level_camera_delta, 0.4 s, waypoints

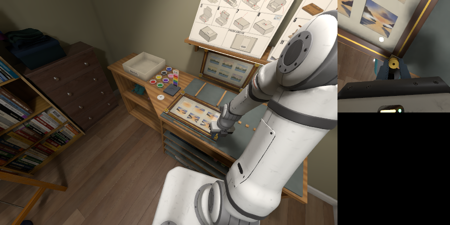R 270 640 332, 0 100 0, 100 0 -4, 24. Base. Camera 1526, 0 78 62, 100 0 0

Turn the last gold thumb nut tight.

R500500500500500500515 B500500500
